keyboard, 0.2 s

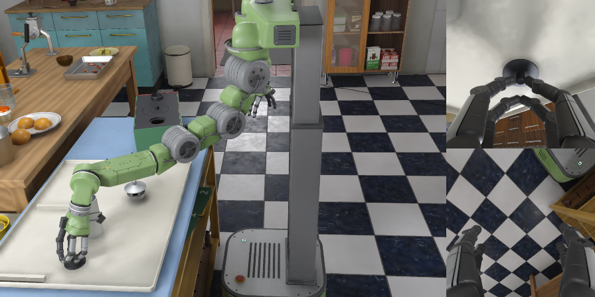R 149 1031 2222, 0 100 0, -76 0 -65, 126, tips 18 -74 147, 18 74 147, -18 74 147, -18 -74 147. L -506 943 1059, -32 91 -27, 65 0 -76, 10, tips 18 13 146, 18 -14 146, -18 -6 143, -18 6 143. Base. Camera 1756, -3 49 87, 100 5 0

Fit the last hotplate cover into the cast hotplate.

L> x10 index 0 1 1
